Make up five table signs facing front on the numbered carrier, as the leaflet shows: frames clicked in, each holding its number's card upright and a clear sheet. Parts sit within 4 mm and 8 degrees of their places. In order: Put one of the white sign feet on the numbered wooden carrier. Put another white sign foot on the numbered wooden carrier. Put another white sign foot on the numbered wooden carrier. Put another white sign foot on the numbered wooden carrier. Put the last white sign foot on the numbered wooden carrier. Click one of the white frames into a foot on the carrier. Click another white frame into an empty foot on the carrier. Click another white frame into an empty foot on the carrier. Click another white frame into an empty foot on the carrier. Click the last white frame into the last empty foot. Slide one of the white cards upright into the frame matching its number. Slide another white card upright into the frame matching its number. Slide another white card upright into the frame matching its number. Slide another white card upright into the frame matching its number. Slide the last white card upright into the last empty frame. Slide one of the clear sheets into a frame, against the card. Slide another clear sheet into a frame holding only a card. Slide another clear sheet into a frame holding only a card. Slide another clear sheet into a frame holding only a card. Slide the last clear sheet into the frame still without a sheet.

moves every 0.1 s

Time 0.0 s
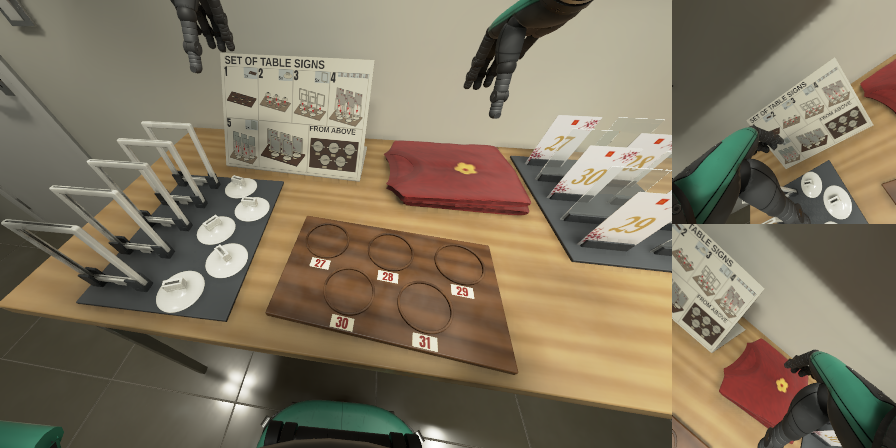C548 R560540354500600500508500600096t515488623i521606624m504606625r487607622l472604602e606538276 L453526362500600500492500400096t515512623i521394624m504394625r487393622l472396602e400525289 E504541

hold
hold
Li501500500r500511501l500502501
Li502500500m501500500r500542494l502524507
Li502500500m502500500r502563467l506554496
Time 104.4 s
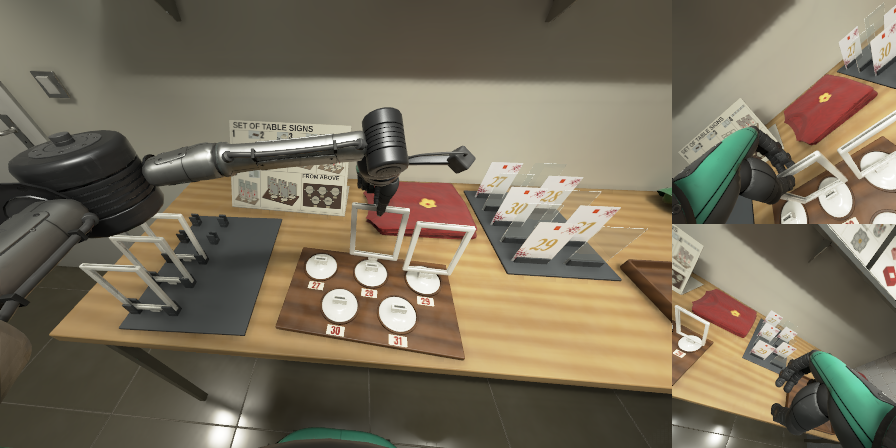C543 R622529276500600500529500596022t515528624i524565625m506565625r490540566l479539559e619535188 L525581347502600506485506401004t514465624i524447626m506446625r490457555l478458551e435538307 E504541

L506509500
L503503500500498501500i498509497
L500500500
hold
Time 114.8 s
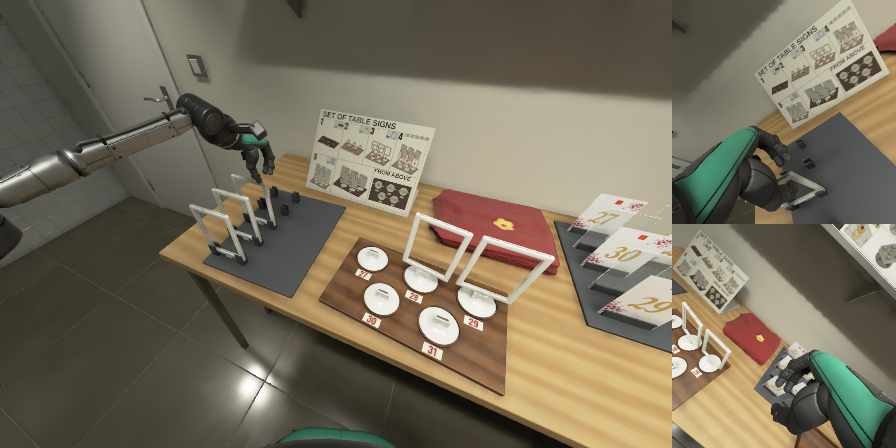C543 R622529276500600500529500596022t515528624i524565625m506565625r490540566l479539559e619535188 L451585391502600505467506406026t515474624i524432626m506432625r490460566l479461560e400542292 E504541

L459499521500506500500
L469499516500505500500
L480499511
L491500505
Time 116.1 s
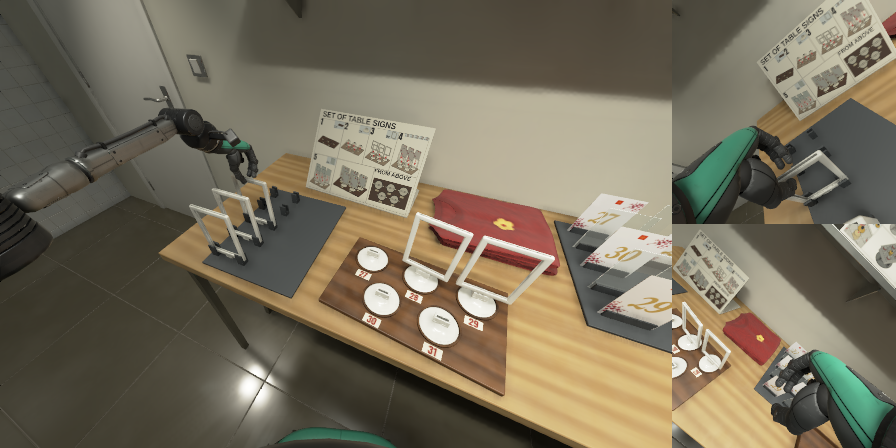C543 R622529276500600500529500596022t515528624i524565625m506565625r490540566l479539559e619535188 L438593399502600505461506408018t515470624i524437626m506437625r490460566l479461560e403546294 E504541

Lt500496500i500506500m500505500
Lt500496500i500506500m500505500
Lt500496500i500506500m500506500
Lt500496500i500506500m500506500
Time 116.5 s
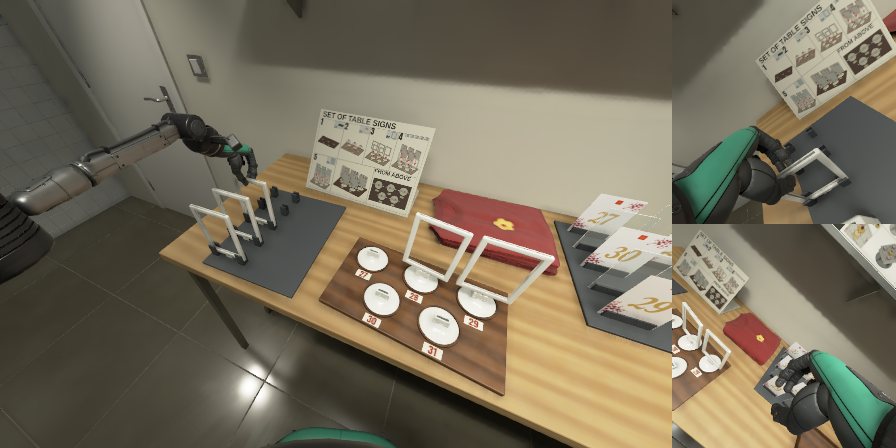C543 R622529276500600500529500596022t515528624i524565625m506565625r490540566l479539559e619535188 L438595399502600506461506408007t515466625i524443626m506443626r490460566l479461560e403546294 E504541

Lt500500499i500501500m500506500
Lt501494498i499503498m500502498
Lt501487496i499505497m500503497r500499498l500500498
Lt502480494i498508497m499505496r500500497
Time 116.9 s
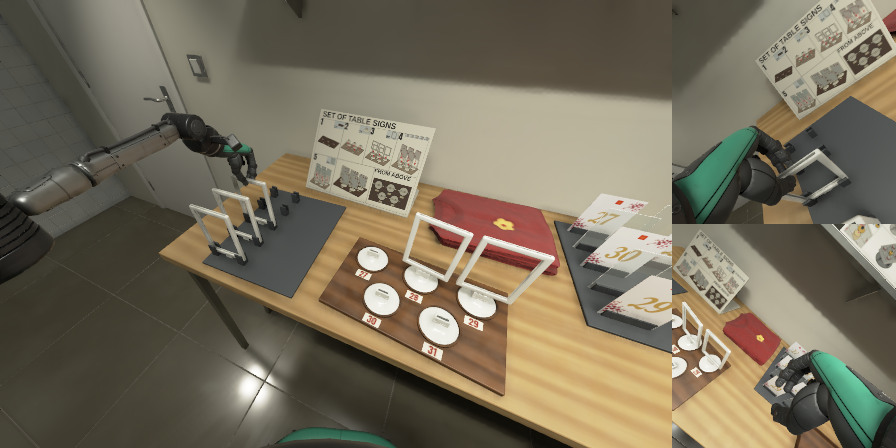C543 R622529276500600500529500596022t515528624i524565625m506565625r490540566l479539559e619535188 L438595399502600506461506408006t515466624i524445625m507445626r490460566l479460560e403546294 E504541

Lm499507496r500500497l501500497
Li498510497m499508496r500500497
Lt502484494i498510496r500500497l501500498
L500498500r500500497l500500498
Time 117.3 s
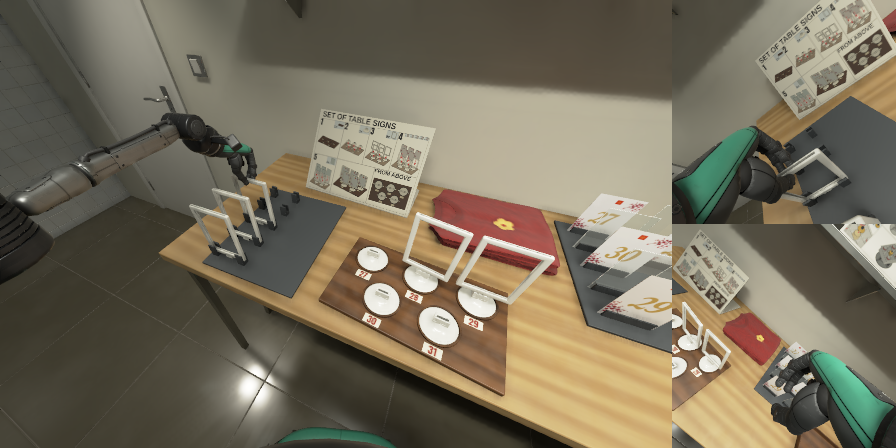C543 R622529276500600500529500596022t515528624i524565625m506565625r490540566l479539559e619535188 L438595399502600506461506408004t515464624i524445626m506444625r490460561l479460556e403546294 E504541

L500488500r500500497l500500498
L500477500e498488500
L500470500r500499497l500499498
L502470499
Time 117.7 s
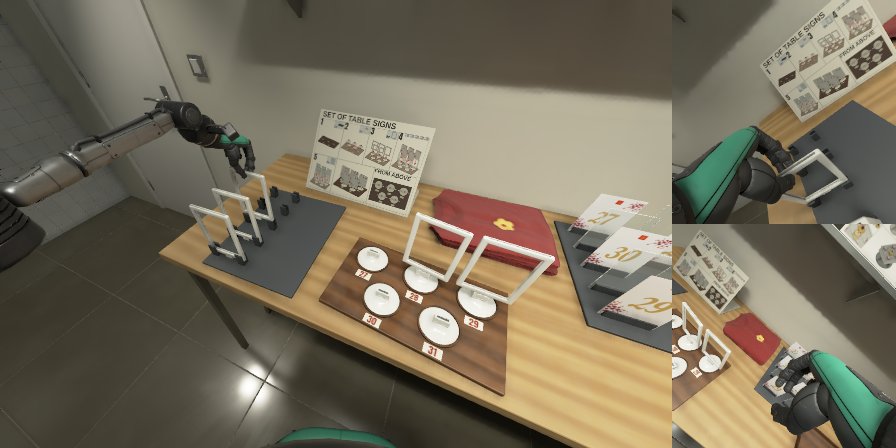C543 R622529276500600500529500596022t515528624i524565625m506565625r490540566l479539559e619535188 L438588399502600506461506408004t515464624i523445626m506445625r490460558l479460554e403543294 E504541

L514475494
L527481488r499499499l500499498
L540489482500501500500
L547494479500502500500
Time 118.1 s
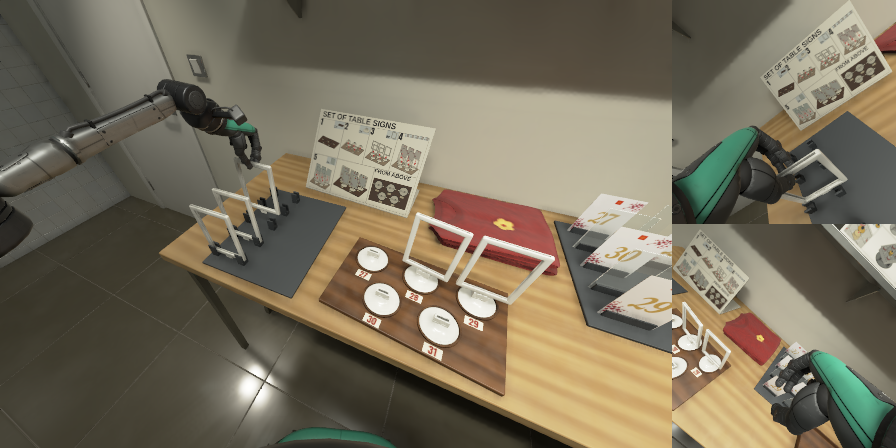C543 R622529276500600500529500596022t515528624i524565625m506565625r490540566l479539559e619535188 L448580395502600506461506408004t515464624i523445626m506445625r490458556l478459551e402540293 E504541

L552497478r500498499e503496502
L552498478499502499500e506497504
L552498478499502499500e509498506
L551499478499502500500e511500507
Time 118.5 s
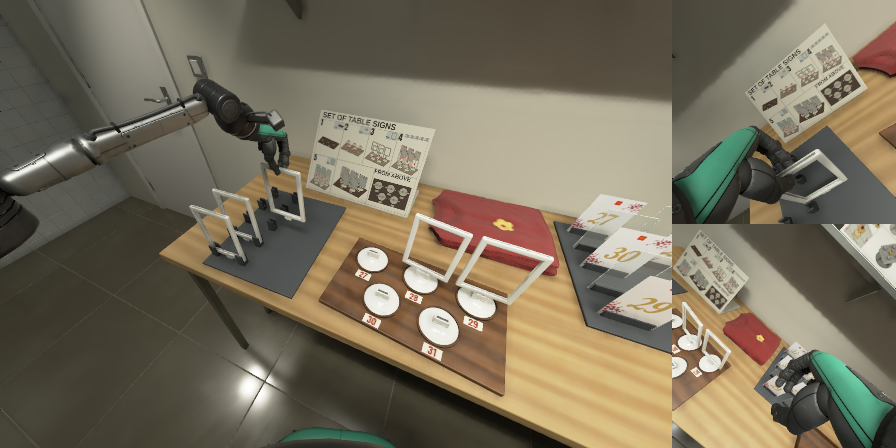C543 R622530276500600500529500596022t515528624i524565625m506565625r490540566l479539559e618536188 L468579386502600506459506409004t515464624i523445626m506445625r490457556l478458551e404540295 E504541

L552498478500502500500e513496509
L551499478500502500500
L551499478500502500500
L551498478500502500500
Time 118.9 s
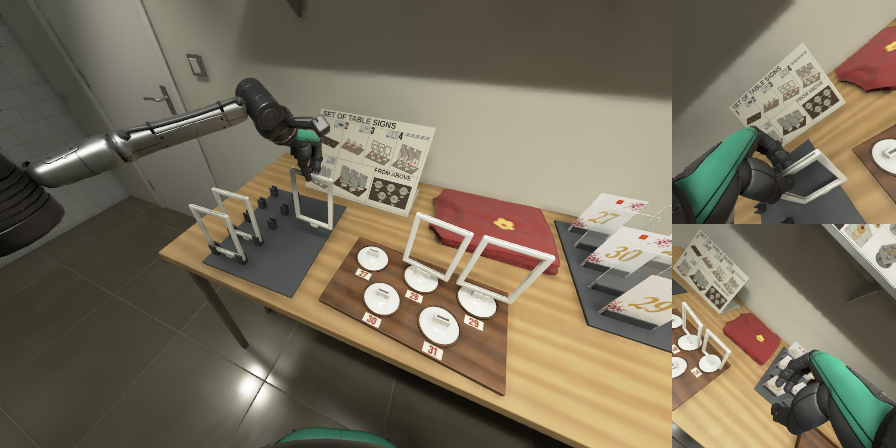C543 R622529275500600500529500596022t515528624i524565625m506565625r490540566l479539559e619535188 L489578377502600506456506410004t515464624i523445626m506445625r490457556l478458551e410538299 E504541

L551498477500503499500
L551499477
L551499477500503500500e528497511
L551499478500503500500e531495511
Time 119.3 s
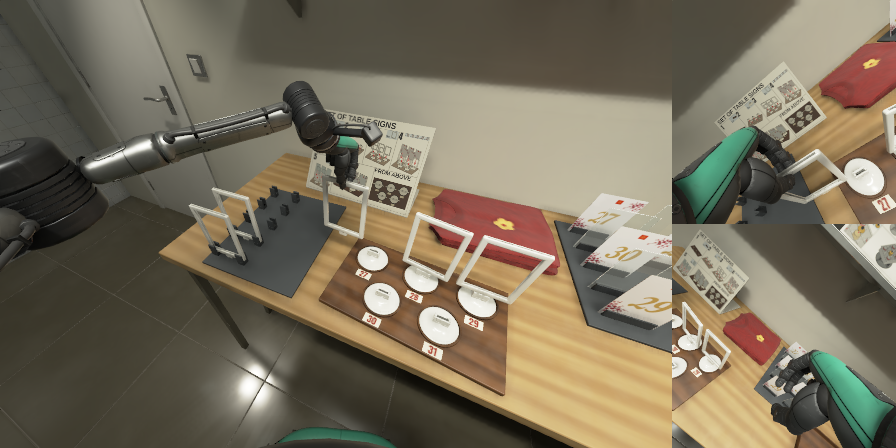C543 R622529275500600500529500596022t515528624i524565625m506565625r490540566l479539559e619535188 L509578367503600506453506412004t515464624i523445626m506445625r490457556l478458551e421538303 E504541

L548498480
L543499482
L532498486
L520498491
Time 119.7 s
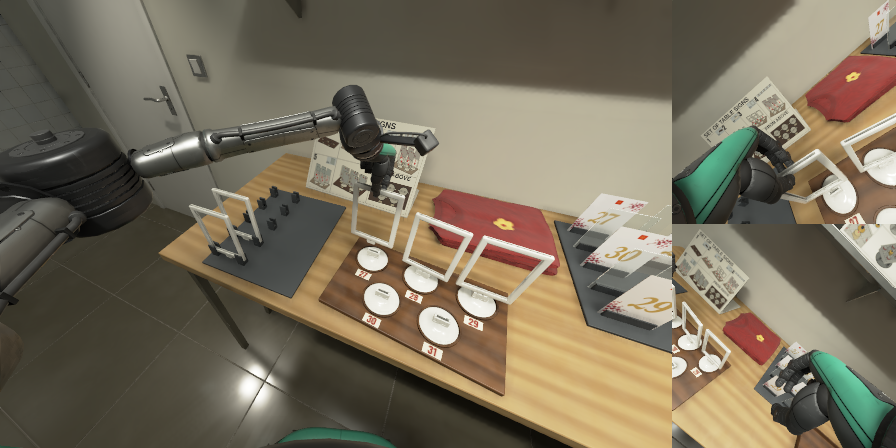C543 R622529275500600500529500596022t515528624i524565625m506565625r490540566l479539559e618535188 L526578360503600505452506413004t515464624i523445626m506445625r490457556l478458551e432537307 E504541

L509499496
hold
hold
hold
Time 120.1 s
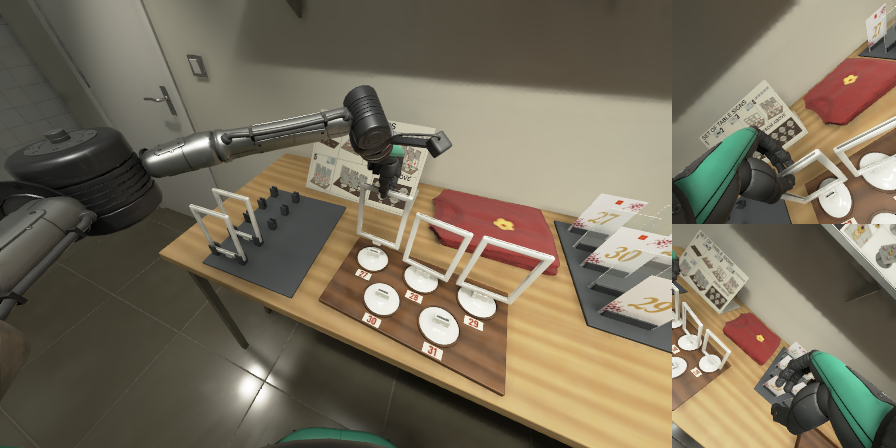C543 R622529276500600500529500596022t515528624i524565625m506565625r490540566l479539559e619535188 L529578359503600505452506413004t515464624i523445626m506445625r490457556l478458551e434537307 E504541

hold
hold
hold
L498507500
L497515500
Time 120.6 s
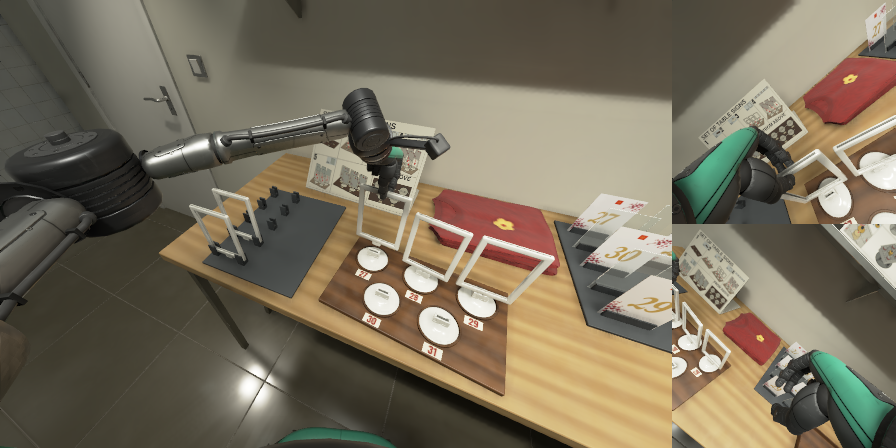C543 R622529276500600500529500596022t515528624i524565625m506565625r490540566l479539559e619535188 L529579359503600505452506413004t515464624i523445626m506445625r490457556l478458551e434538307 E504541

L497517500
L499512501
L500509500
L501508500
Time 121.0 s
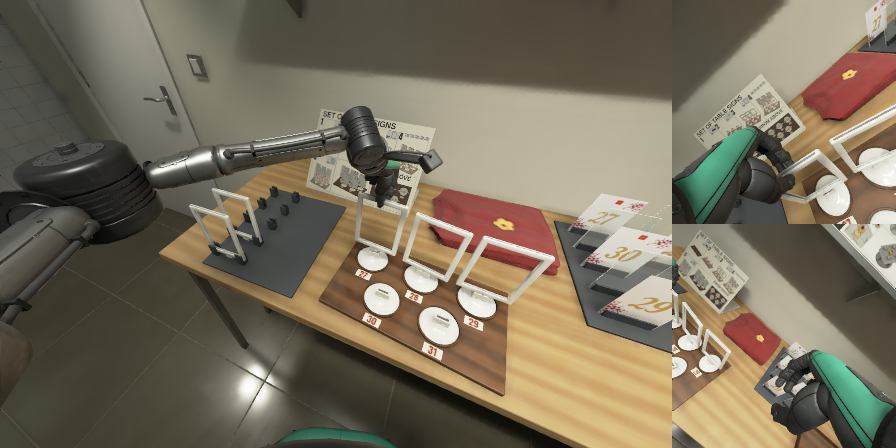C543 R622529276500600500529500596022t515528624i524565625m506565625r490540566l479539559e619535188 L528585359503600505452506413004t515464624i523445626m506445625r490457556l478458551e433541307 E504541

L500505499
L500502500
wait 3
Lt503472487i497514494m499513493r500500501l500500501
Lt506459476i495522489m498520488
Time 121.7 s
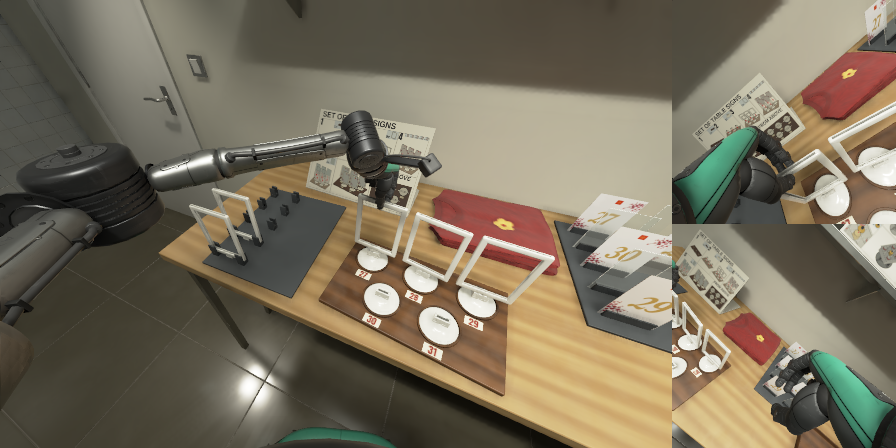C543 R622529276500600500529500596022t515528624i524565625m506565625r490540566l479539559e619535188 L528586359503600505452506413004t515464624i523445626m506445625r490457556l478458551e433541307 E504541

L500501499t506457473i495523488m498521487e500496500
L500503500i494524488m498522487
L500505500r500500499l500500499
L499507500t507458474
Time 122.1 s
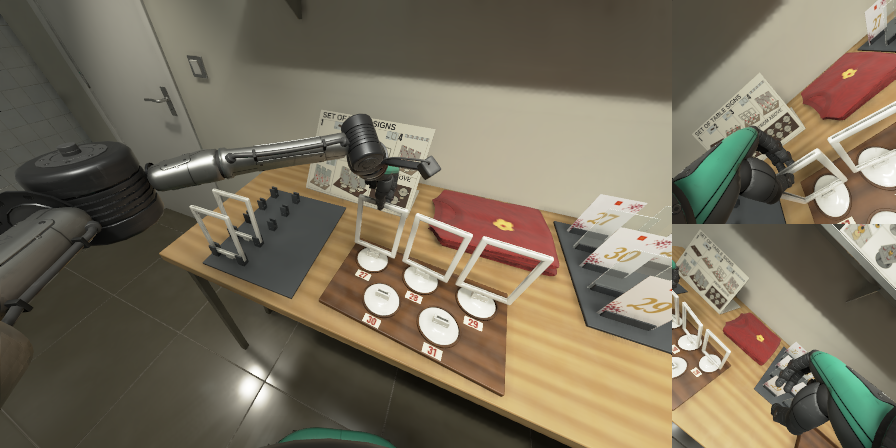C543 R622530276500600500528500596022t515528624i524565625m506565625r490540566l479539559e618536188 L528587359503600506452506413002t515462623i525446626m507444625r490457557l478458552e434541307 E504541

L499507500
L500506500
L500507499
L500510499
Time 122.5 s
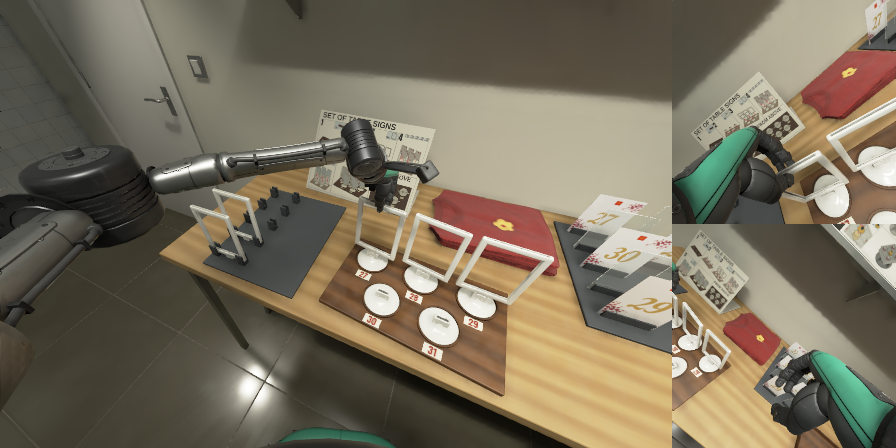C543 R622529276500600500529500596022t515528624i524565625m506565625r490540566l479539559e619536188 L528588360504600506452507413002t514462624i525446626m507444625r490457556l478458551e434542307 E504541

L500512499
L500514500
L500515500
hold
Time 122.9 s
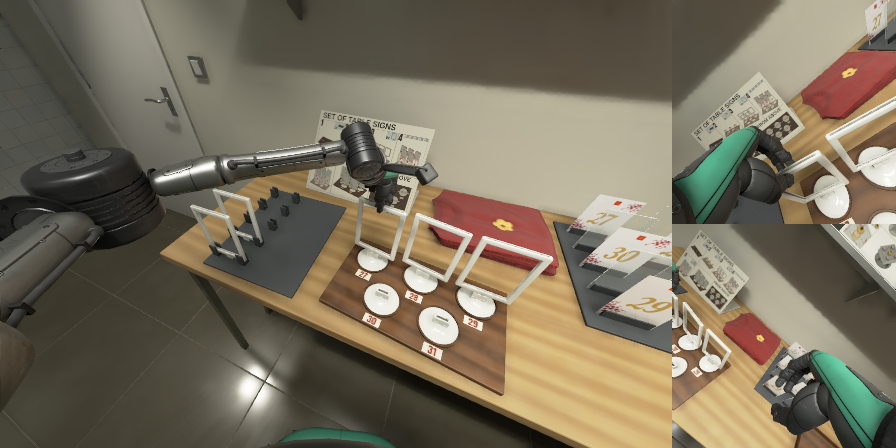C543 R622529276500600501529500596022t515528624i524565625m506565625r490540566l479539559e619536188 L528589360504600507452508413002t514462623i525446626m507444625r490457556l478458551e434543307 E504541

hold
hold
L500508500499498501500
L500503500499496501500
L500498500500495500500
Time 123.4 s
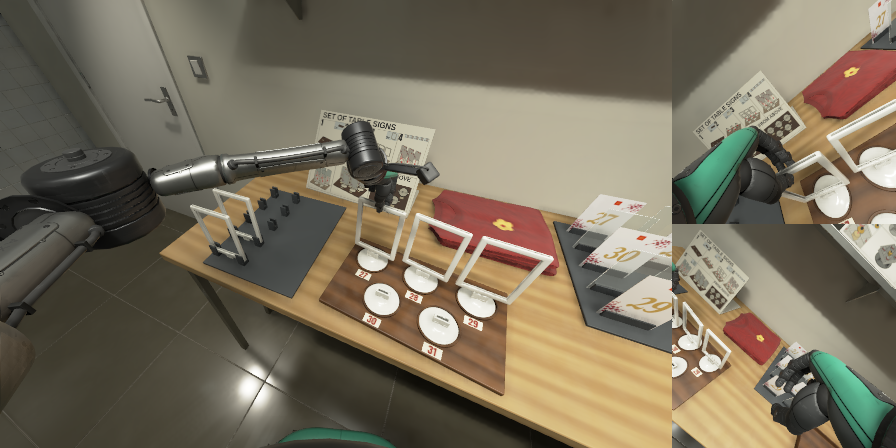C543 R622529276500600500529500596022t515528624i524565625m506565625r490540566l479539559e619536188 L528588360504600507454508411002t514462623i525446626m507444625r490457556l478458551e434542307 E504541

L500494500501495499500t505466483i495518491m498518490
L499494500t502487496i498506498m499507497
L499495500500498500500t500501500i501500500m499500500
Li503499500m500499500
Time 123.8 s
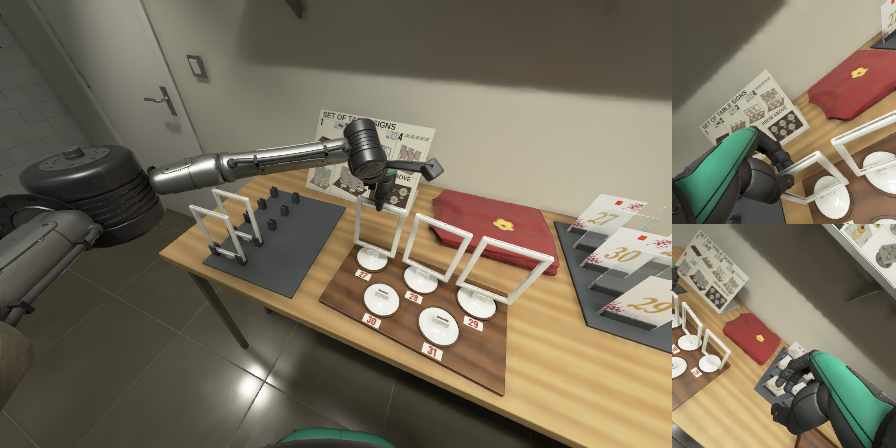C543 R622529276500600500529500596022t515528624i524565625m506565625r490540566l479539559e618536187 L528587360504600508458509410004t514464624i523445626m507444626r490457556l478458551e434542306 E504541

Lt500501499i501498499m500498499
Lt500501499i501498499m500498499
Lt501504500i501493500m500495500r500501501l500501501
L500500499t501509500i500489500m500490500r500501502
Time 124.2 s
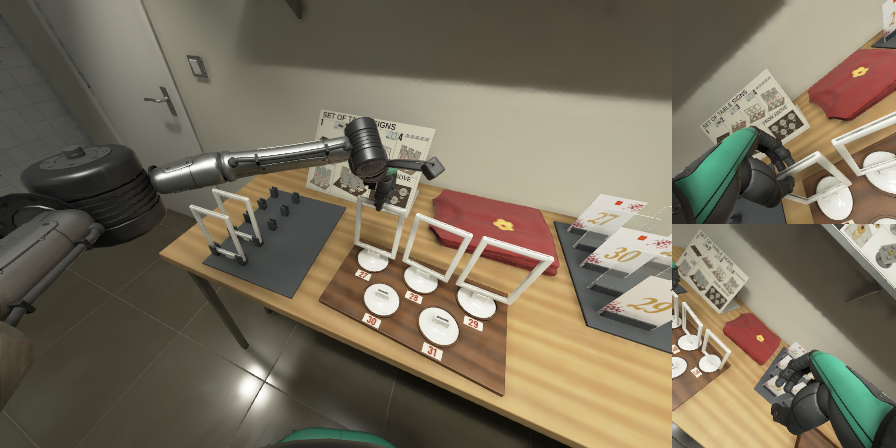C543 R622530276500600500528500596022t515528624i524565625m506565625r490540566l479539559e618536188 L528587360504600507459508409011t514467623i525441625m506440625r490457556l478459551e434542307 E504541

L500500499t501507501i499491500m500492500r500502506l501502505
Lm500496500r500501504l501501504
hold
Lr500502503l501501503
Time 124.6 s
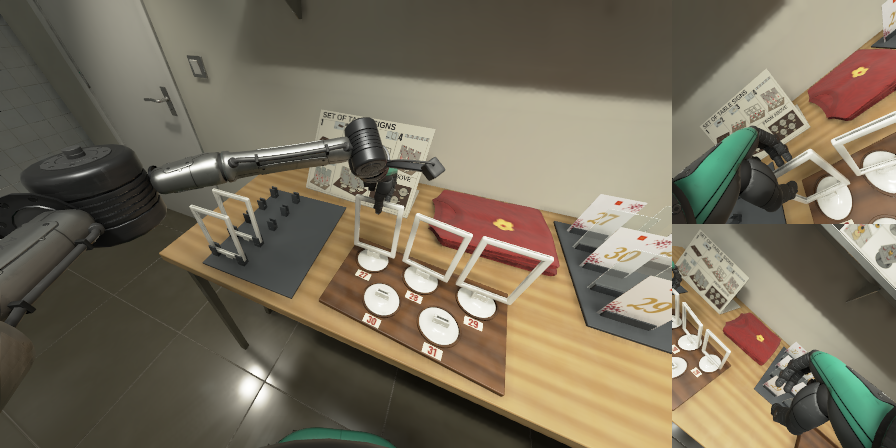C543 R622529276500600500529500596022t515528624i524565625m506565625r490540566l479539559e618536188 L528587360504600507459508409026t515474624i524433625m507432625r490459561l478460555e434542307 E504541

Lr500502503
Lr500501503
Ll500500502
Lr500499501
L499500502499502500500r500499501
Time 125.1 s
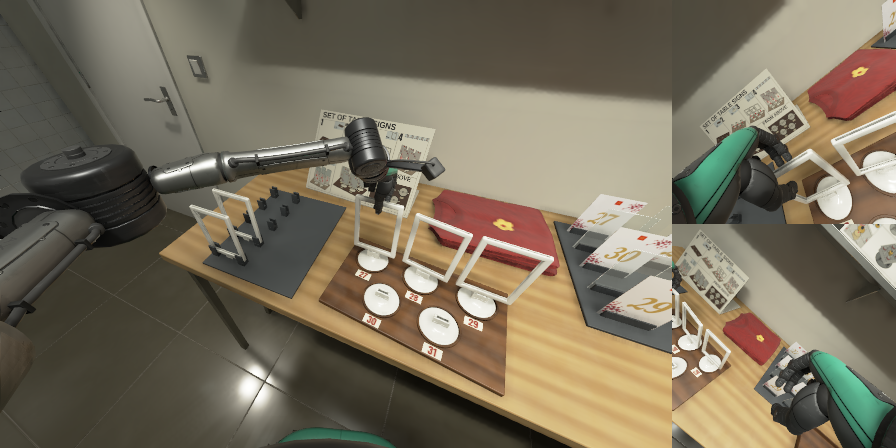C543 R622529276500600500529500596022t515528624i524565625m506565625r490540566l479539559e618536188 L528587360504600507459508409026t515474624i524432625m507433625r490460565l479462559e434542307 E504541

L498501505496504499500r500499501
L497502508494506498500
L496503509493506498500
L497501507494505498500
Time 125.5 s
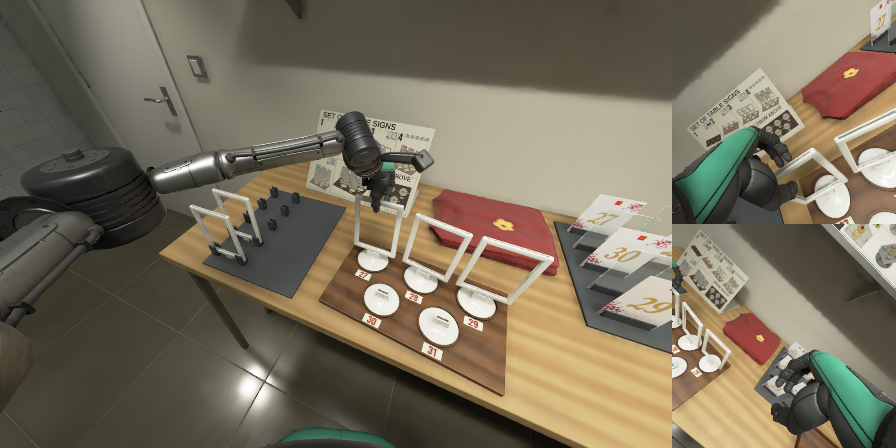C543 R622530276500600500529500596022t515528624i524565625m506565625r490540566l479539559e618536188 L527588362506600500453503412026t515474624i524432625m507433625r490460566l479461559e434543306 E504541

L499500504
hold
hold
Lt500495500i500504500m500505500
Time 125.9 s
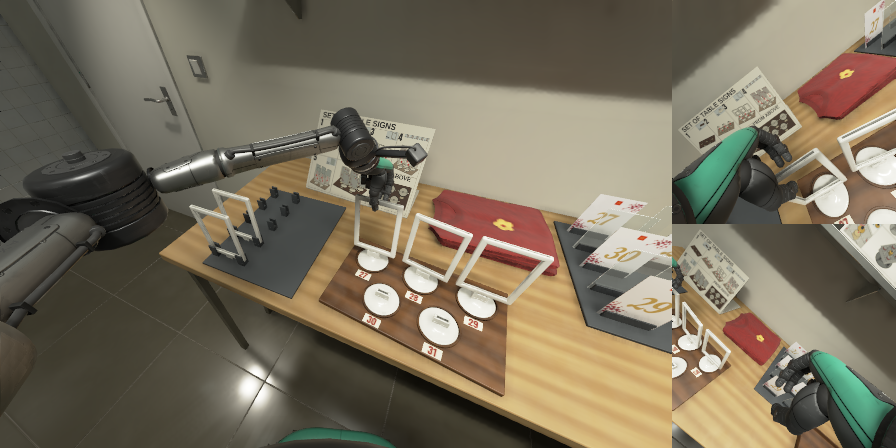C543 R622530276500600500529500596022t515528624i524565625m506565625r490540566l479539559e618536188 L527588363507600497451501413026t515474624i524433625m507433625r490460566l479461559e434543307 E504541

hold
Lt500495500i500504500m500505500
Lt500495500i500505500m500505500
Lt500495500m500505500
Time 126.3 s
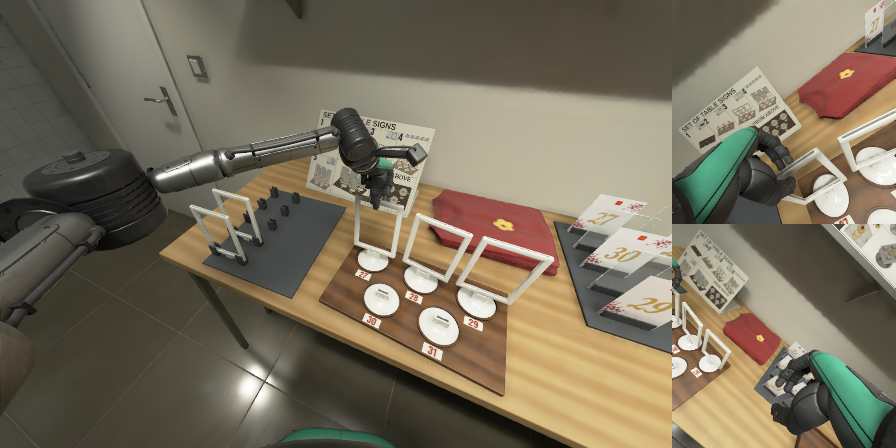C543 R622530276500600500529500596022t515528624i524565625m506565625r490540566l479539559e618536188 L527588363507600497451501413012t515467625i524439625m507440625r490460566l479461559e434543306 E504541

Lt500495500i500505500m500505500
Lt500495500i500505500m500505500
Lt500499500i500505500m500501500
Lt500500499i500505500
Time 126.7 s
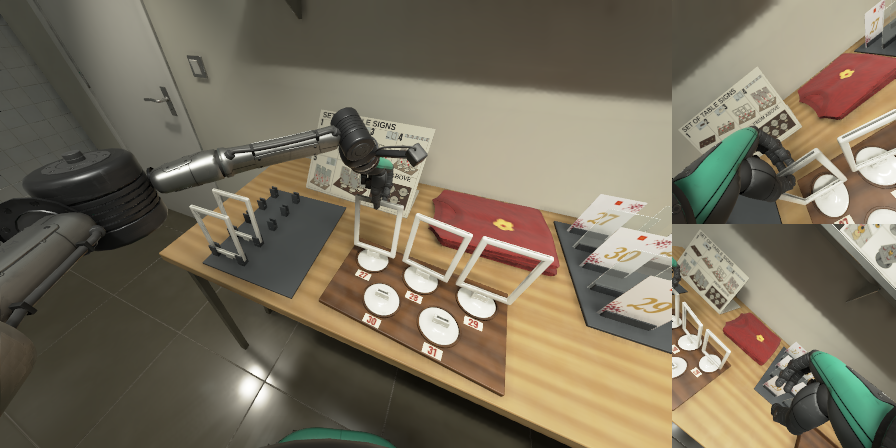C543 R622530276500600500529500596022t515528624i524565625m506565625r490540566l479539559e618536188 L527588363507600497451501413007t515465625i524443626m507443626r490460566l479461559e434543307 E504541

Lt501492498i499502499m499504498
Lt501485495i498504498m499508497r500500497l501499498
Lt502480493i498506497m499510496
Li498508497r500500497l501500497
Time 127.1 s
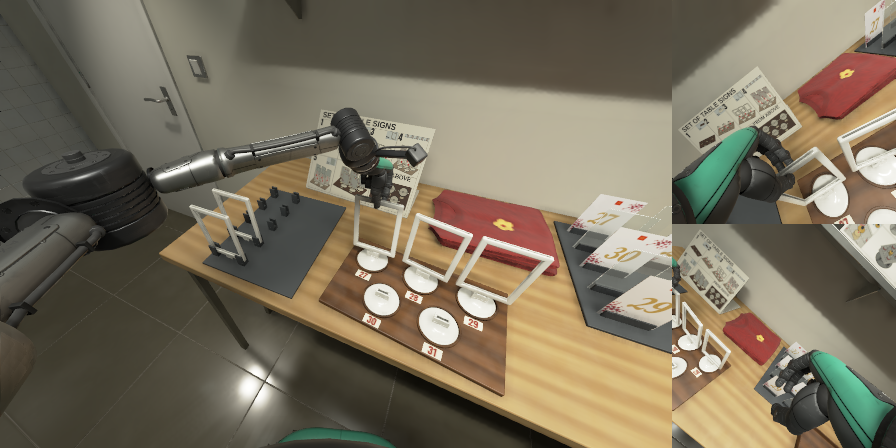C543 R622530276500600500529500596022t515528624i524565625m506565625r490540566l479539559e618536188 L527588363507600497451501413004t515463624i524443625m506444626r490460563l479461557e434543306 E504541

Lr500500497l500500497
hold
Lr500500497l500500498
Lr500500497l500499498
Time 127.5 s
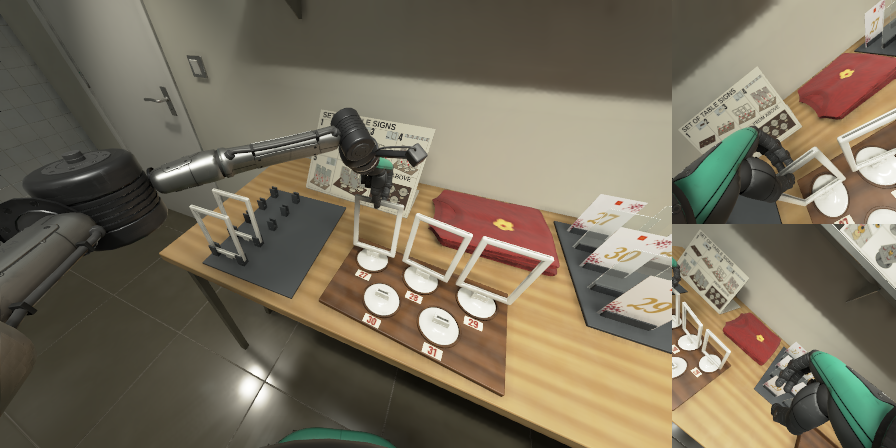C543 R622530276500600500529500596022t515528624i524565625m506565625r490540566l479539559e618536188 L527588363507600497451501413004t515463624i523443625m506444626r491460560l479461554e434543306 E504541

hold
Lt501483494r499499498l500499498
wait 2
L500498498501500501500r500499499l500499499
L501496497502501501500
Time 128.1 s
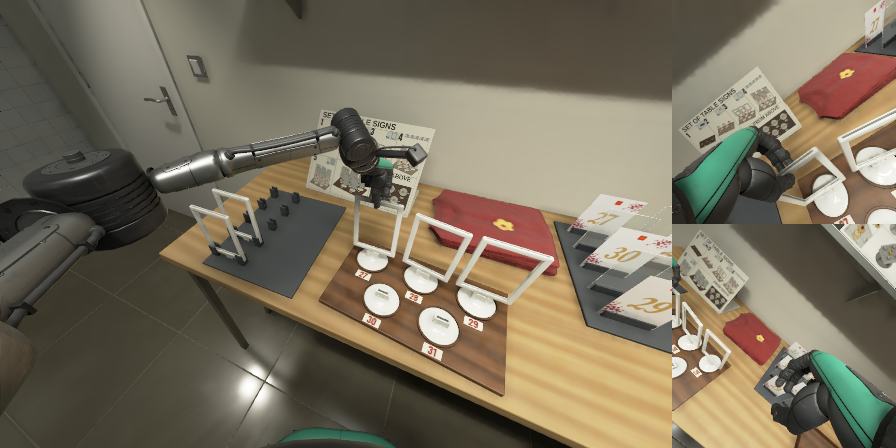C543 R622530276500600500529500596022t515528624i524565625m506565625r490540566l479539559e618536188 L527588363506600497451501413004t515463624i523443625m506444626r490459557l478459552e434543306 E504541

L502496495504501501500
L503497494504502501500r500499499
L504498492504502502500
L504498493504502502500e501494501
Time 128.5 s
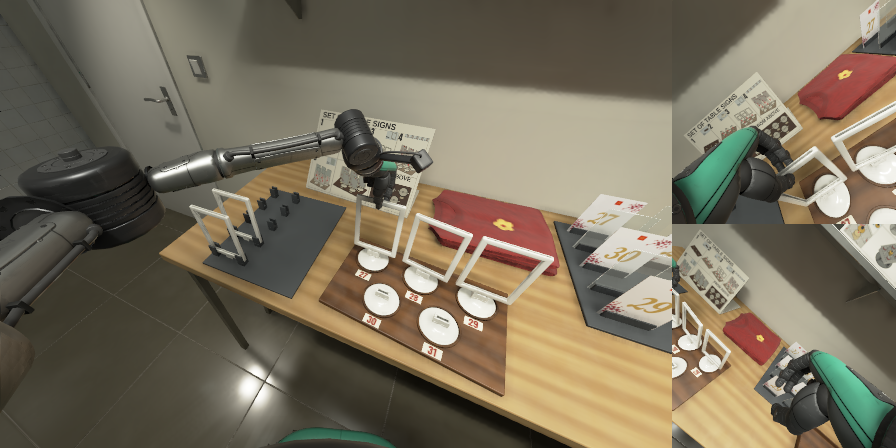C543 R622530276500600500529500596022t515528624i524565625m506565625r490540566l479539559e618536188 L528587361504600502449504414004t515463624i523443625m506444626r490458556l478458551e433542306 E504541

L503499495503501501500
hold
hold
hold
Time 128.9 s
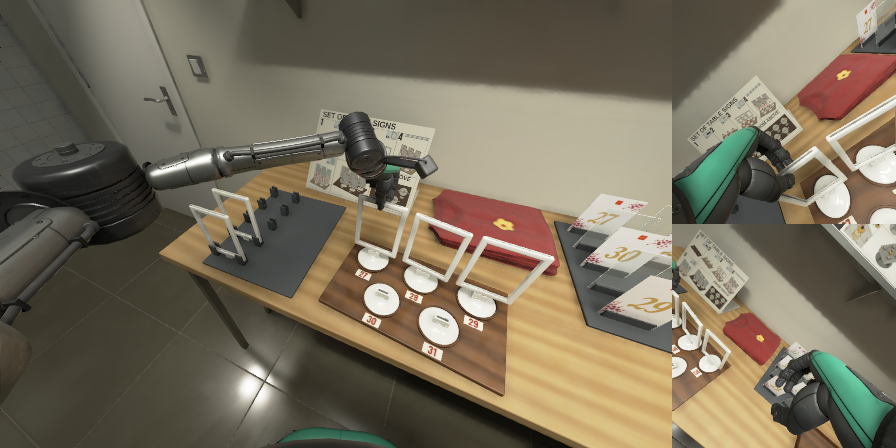C543 R622529276500600500529500596022t515528624i524565625m506565625r490540566l479539559e618535188 L529586359504600505448506415004t515463624i523443625m506444626r490458556l478458551e433541307 E504541

hold
L500499500
hold
hold
Lt500483494r500499500
